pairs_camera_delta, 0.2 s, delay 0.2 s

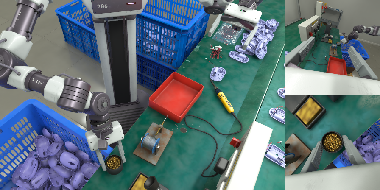R -95 232 748, 21 91 35, -90 32 -28, 57. L 274 -182 715, -54 75 -38, -84 -43 34, 104. Camera 742, 1 -64 -77

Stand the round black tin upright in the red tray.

R: position x=+13 y=-58 z=-48 rotation rx=+0.0 ry=-1.6 rz=-2.2 grip=-11 | L: position x=+0 y=+0 z=+0 rotation rx=-0.1 ry=+0.1 rz=+0.0
